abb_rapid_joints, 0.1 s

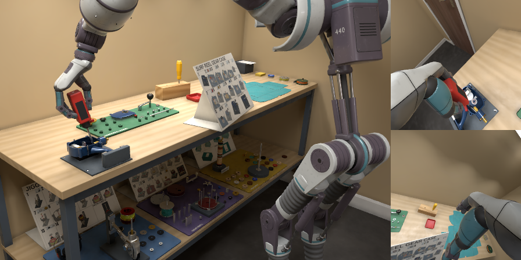R joints 119 21 -63 112 70 -114 81, 597 68 567, 0 0 -100, 100 0 0, 119, tips 21 -14 152, 30 130 154, 6 130 155. L joints 50 120 -69 107 83 -55 101, 292 816 184, 1 -27 -96, 17 -95 27, 36, tips 22 -29 153, 29 -85 154, 5 -86 154. Torso joints 500. Base. Camera -923 989 584, 83 -42 -37, -44 -90 3
T_ROB_R: MoveAbsJ [119.3,20.9,-62.9,112.1,70.2,-113.6,80.8], vmax, fine, tool0;
T_ROB_R: g_MoveTo 119.0;
T_ROB_R: Set_thumb [21.3,-13.6,151.9];
T_ROB_R: Set_index [29.9,129.6,153.6];
T_ROB_R: Set_middle [5.8,130.3,154.5];
T_ROB_L: MoveAbsJ [50.1,120.2,-69.1,107.2,82.6,-54.5,101.4], vmax, fine, tool0;
T_ROB_L: g_MoveTo 35.7;
T_ROB_L: Set_thumb [21.8,-29.0,153.1];
T_ROB_L: Set_index [29.4,-84.6,154.3];
T_ROB_L: Set_middle [5.4,-85.6,153.9];
Set_torso [500.3];
Set_base [0.0,0.0,0.0];

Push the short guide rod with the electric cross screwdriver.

T_ROB_R: MoveAbsJ [119.3,21.0,-62.9,112.2,70.2,-113.6,80.8], vmax, fine, tool0;
T_ROB_R: Set_thumb [21.2,-13.5,151.9];
T_ROB_L: MoveAbsJ [50.2,120.3,-68.8,107.2,82.9,-54.8,101.1], vmax, fine, tool0;
T_ROB_L: g_MoveTo 21.0;
T_ROB_L: Set_thumb [24.1,-63.0,142.1];
T_ROB_L: Set_index [29.1,-62.0,147.3];
T_ROB_L: Set_middle [5.6,-73.6,149.7];
